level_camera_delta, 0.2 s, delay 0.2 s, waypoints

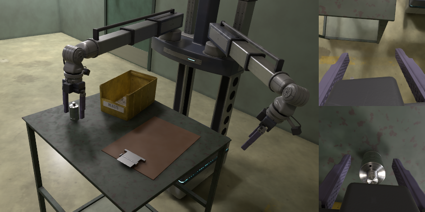R -292 586 981, -3 100 -6, -89 0 46, 70. L 375 567 840, -34 91 22, 55 0 84, 78. Camera 623, 4 47 88, 100 -9 0

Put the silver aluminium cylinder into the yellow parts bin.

R500500500500501500451 L500500500500500500500
